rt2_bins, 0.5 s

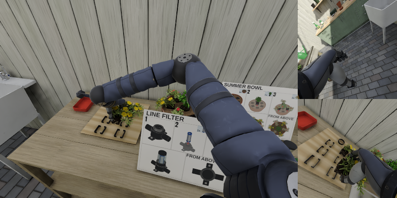R 626 -153 183, 3 3 -100, 72 -69 0, 57, tips 15 9 124, 21 83 125, 4 80 125, -13 79 121, -28 81 109. L 371 640 355, 2 -2 -100, -63 -78 1, 85, tips 15 3 124, 21 -97 125, 4 -97 125, -13 -97 122, -28 -97 106. Base. Head -32 37. Camera 124 -46 646, 67 -43 -61, -53 -85 0

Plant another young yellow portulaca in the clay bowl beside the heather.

0 126 124 189 131 129 107 144 128 128 128 128 128 128 128 128 128 128 128 128 128 128 128 128 128 128 128 128 128 30 128 128 128 128 128 128 128 128 128 128 128 128 128 128 128 128 128 128 128 128
